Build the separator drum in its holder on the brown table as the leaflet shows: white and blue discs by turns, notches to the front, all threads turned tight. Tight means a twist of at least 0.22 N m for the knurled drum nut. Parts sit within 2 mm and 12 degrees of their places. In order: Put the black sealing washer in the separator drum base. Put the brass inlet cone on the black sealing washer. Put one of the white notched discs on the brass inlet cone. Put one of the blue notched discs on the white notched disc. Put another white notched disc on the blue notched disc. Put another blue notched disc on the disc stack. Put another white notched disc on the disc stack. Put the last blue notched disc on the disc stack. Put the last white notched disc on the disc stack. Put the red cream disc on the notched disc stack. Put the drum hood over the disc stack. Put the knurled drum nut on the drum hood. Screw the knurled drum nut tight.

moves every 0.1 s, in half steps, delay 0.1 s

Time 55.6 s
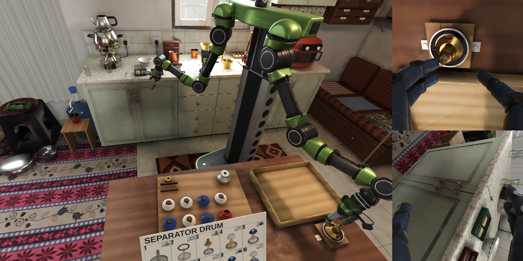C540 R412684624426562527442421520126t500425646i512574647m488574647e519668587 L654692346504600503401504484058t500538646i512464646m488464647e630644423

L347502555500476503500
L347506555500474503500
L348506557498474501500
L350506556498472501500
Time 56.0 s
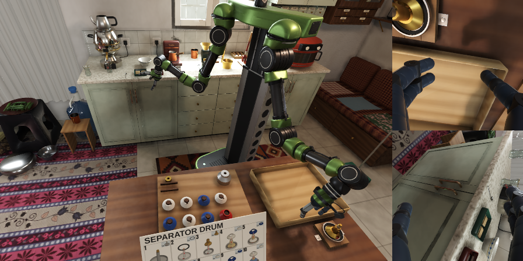C540 R412684624426562527442421520126t500425646i512574647m488574647e519668587 L626691355503600503405504469064t500541646i512460647m488460647e614660439

L350506556498472501500
L349506554498472504500
L349506554498474504500
L349506554497474502500
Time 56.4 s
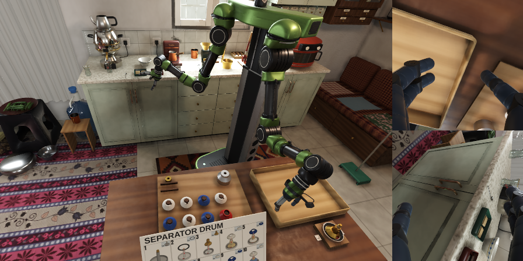C540 R412684624426562527442421520126t500425646i512574647m488574647e519668587 L604692362503600502410503456064t500541646i512460647m488460647e606665449

L350506553498474501500
L352506554498474501500
L352506554498474504500
L352510554498476504500
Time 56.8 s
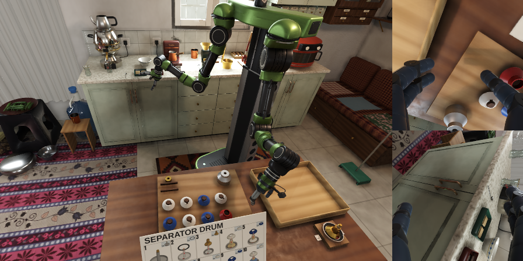C540 R412684624426562527442421520126t500425646i512574647m488574647e519668587 L579693371502600502418502443064t500541646i512460647m488460647e598669460

L353516553498478504500
L365532549498480501500
L383550542498482501500
L417562531
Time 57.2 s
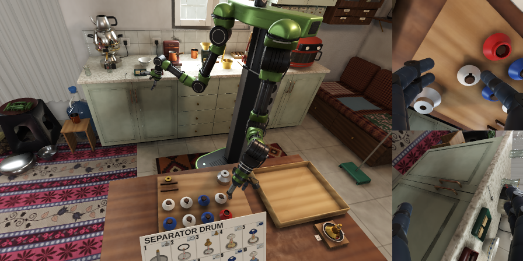C540 R412685624426562527442421520126t500425646i512574647m488574647e519668587 L555695379501600501426501432064t500541646i512460647m488460647e594670467

L451562519
L479544509500498503500
hold
hold
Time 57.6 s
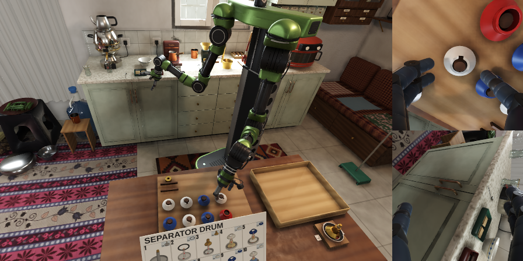C540 R412685624426562527442421520126t500425646i512574647m488574647e519668587 L543704383501600501430501429064t500541646i512460647m488460647e594671470

hold
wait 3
L503502498
hold
hold
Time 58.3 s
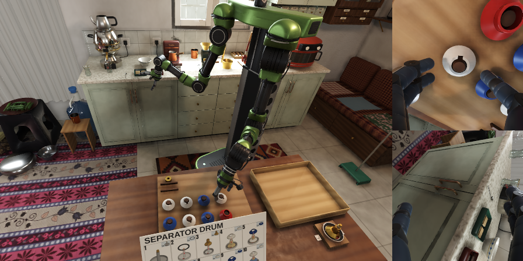C540 R412685624426562527442421520126t500425646i512574647m488574647e519668587 L543705383500600500430500429064t500541646i512460647m488460647e594671470

hold
hold
L500520500
L499538498
L499552498
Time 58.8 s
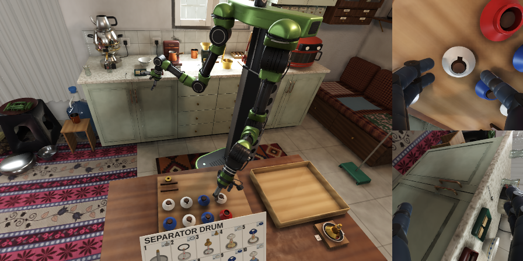C540 R412685624426562527442421520126t500425646i512574647m488574647e519668587 L543706383500600500430500429064t500541646i512460647m488460647e594671470

L500552497
L502538499
hold
hold
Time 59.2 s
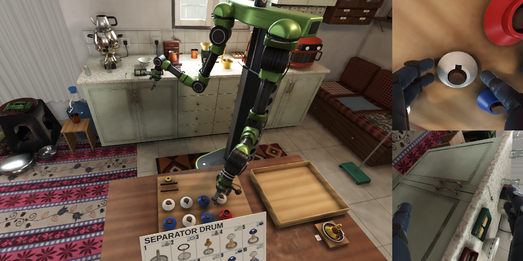C540 R412685624426562527442421520126t500425646i512574647m488574647e519668587 L543714382500600501430500429064t500541646i512460647m488460647e594671471

hold
hold
L500502500499502498500t500492500i500508500m500505500
L499502498499504498500t500490500i500510500
Lt500495500i500505500m500505500
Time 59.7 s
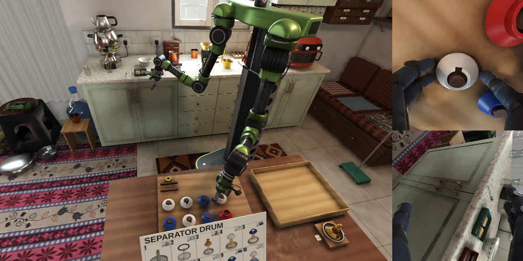C540 R412685624426562527442421520126t500425646i512574647m488574647e519668587 L543714382500600500430500429059t500538646i512463647m488462647e594671471

Li500501500m500505500
Lt500501500m500505500
Lt500499500m500501500
Lt500495499i500503499m500501499
L503498500t500491498i500506499m500504499
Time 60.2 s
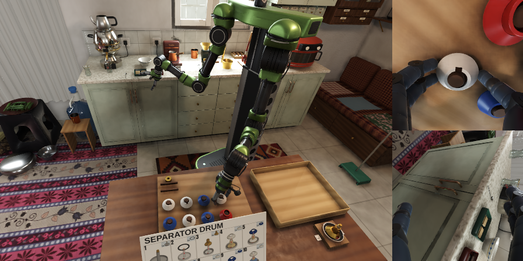C540 R412685624426562527442421520126t500425646i512574647m488574647e519668587 L542714382501600500429500430054t500537646i512465647m488466647e594671471

L503478500t500489498i500507499m500506499
L503452500t500491498i500507499m500507499
L509416498500504503500i500508499
L523394494501506502500
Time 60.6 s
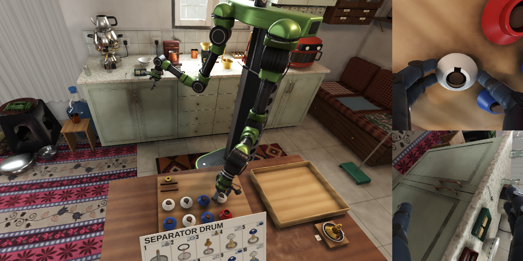C540 R412685624426562527442421520126t500425646i512574647m488574647e519668587 L543710382500600500429500430052t500534645i512465647m488465646e594671470

L561396480500510500500t500492499
L599414467500514500500
L632448456500518500500
L648474451500520500500
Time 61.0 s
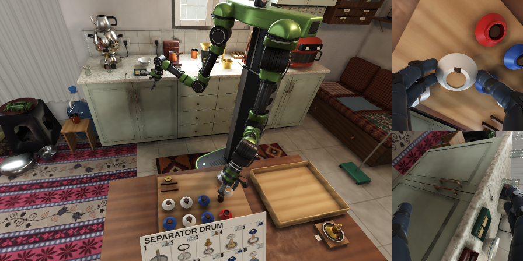C540 R412685624426562527442421520126t500425646i512574647m488574647e519668587 L553694379500600500425499434052t500534645i512465647m488466646e595670466

L655492448502520499500
L658500448502522499500
L658502448502522499500
L657502449499524498500
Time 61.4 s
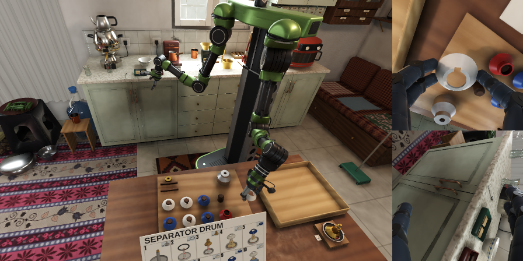C540 R412685624426562527442421520126t500425646i512574647m488574647e519668587 L578691371499600500417500444052t500534645i512465647m488466646e599669459

L655502448499522498500
L655502448499522498500
L657500449500522500500
L657500449500524500500
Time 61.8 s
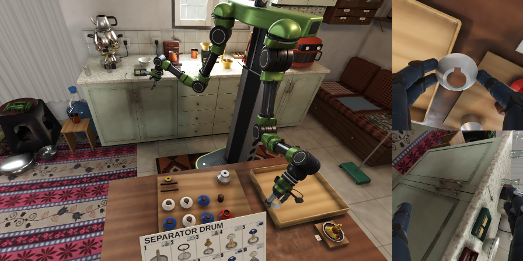C540 R412684624426562527442421520126t500425646i512574647m488574647e519668587 L603692362500600500411500455052t500534645i512465647m488466646e607665449

L657500449500524500500
L657502449499522498500
L657502449499520498500
L655500451499520498500
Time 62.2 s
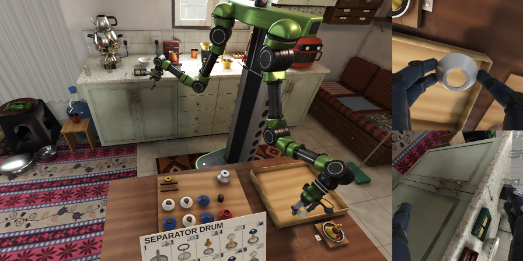C540 R412684624426562527442421520126t500425646i512574647m488574647e519668587 L626692355499600500406499466052t500534645i512465647m488466646e615660439

L649500453500518497500
L639498456499516498500
L612500464
L584498474499506498500
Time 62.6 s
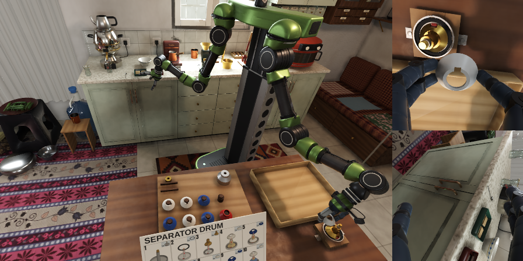C540 R412684624426562527442421520126t500425646i512574647m488574647e519668587 L651692347500600500403500476052t500534645i512465647m488466646e629648427

L550500486
hold
hold
hold
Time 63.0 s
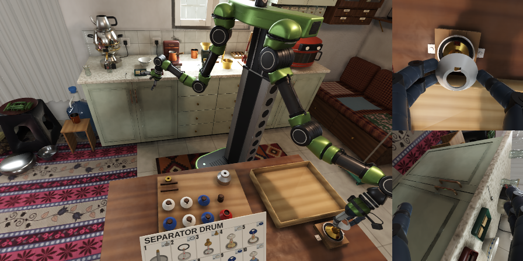C540 R412684624426562527442421520126t500425646i512574647m488574647e519668587 L662692343500600500402500479052t500534645i512465647m488466646e636640421

hold
hold
hold
L500500503
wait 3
L501524502
L501548502
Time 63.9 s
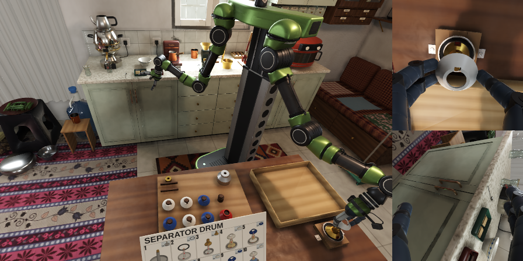C540 R412684624426562527442421520126t500425646i512574647m488574647e519668587 L662692343500600500402500479052t500534645i512465647m488466646e636640422

L502568503501500502500
L502568503
L502558503
L500548503
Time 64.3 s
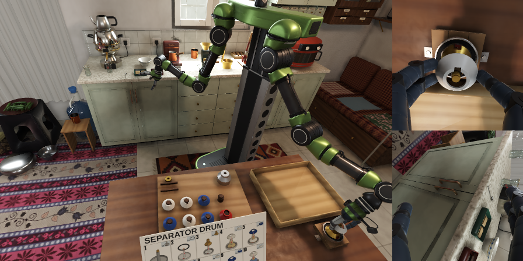C540 R412684624426562527442421520126t500425646i512574647m488574647e519668587 L662702343500600500402500479052t500534645i512465647m488466646e636639421

L500540503
L500534503
L501524502
hold
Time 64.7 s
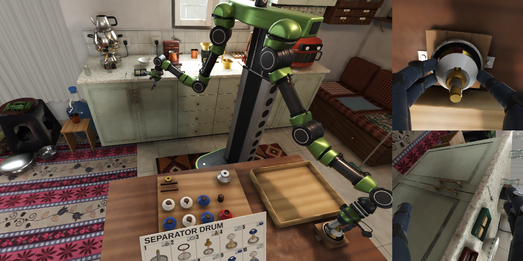C540 R412684624426562527442421520126t500425646i512574647m488574647e519668587 L662708343500600500402500479052t500534645i512465647m488466646e636638420

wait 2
Lt500494499i500506499m500505499
L501498502t500498500i500502500m500502500
Lt500501500i500499500m500499500
L501492502t500502500i500498500m500498500
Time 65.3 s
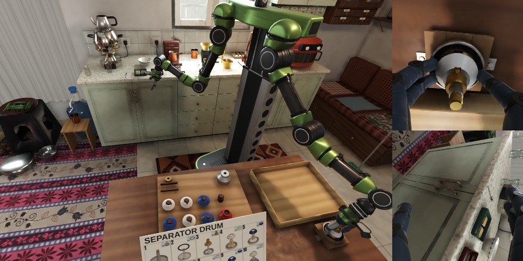C540 R412684624426562527442421520126t500425646i512574647m488574647e519668587 L662709343500600500402500479053t500535645i512465647m488465646e637638420

L500472503t500503500i500496500m500496500
L497446502t500504500i500495500m500495500
L484416505t500505500
L462400513i500498500
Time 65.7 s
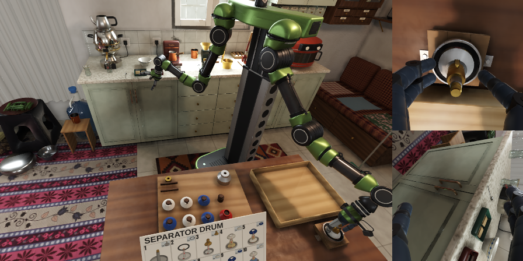C540 R412684624426562527442421520126t500425646i512574647m488574647e519668587 L662704343500600500402500479060t500538645i512461647m488461646e636639421

L419418524
L378450536
L348482544
L335498547
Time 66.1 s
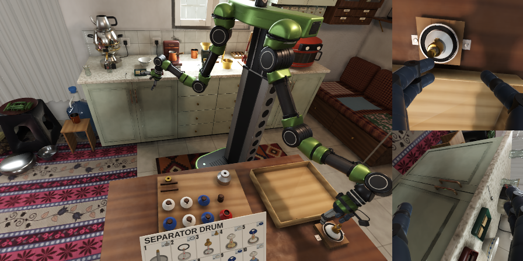C540 R412684624426562527442421520126t500425646i512574647m488574647e519668587 L645691347500600500402500479064t500541645i512460647m488460646e626650428

L333504547
L334506548
L334506548
L335506547
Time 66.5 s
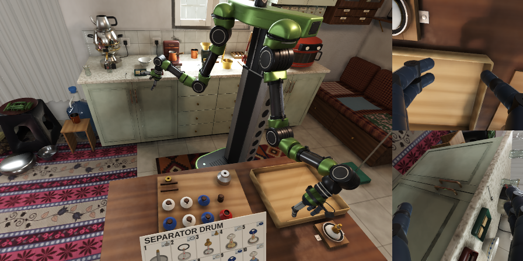C540 R412684624426562527442421520126t500425646i512574647m488574647e519668587 L621691354501600500402500479064t500541645i512460647m488460646e615658436

L335506547
L335506547
L335506547
L335506547
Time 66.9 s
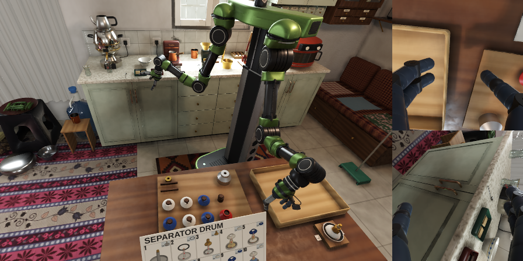C540 R412684624426562527442421520126t500425646i512574647m488574647e519668587 L593692361501600500402501479064t500541645i512460647m488460646e604664445

L335506547
L334506545
L335508547
L336508544
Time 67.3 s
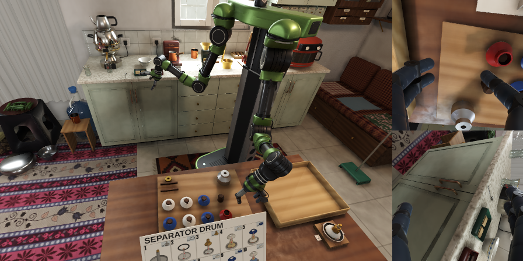C540 R412684624426562527442421520126t500425646i512574647m488574647e519668587 L565693368501600500402501479064t500541645i512460647m488460646e596666452

L337510546
L338514544
L350530543
L366546538
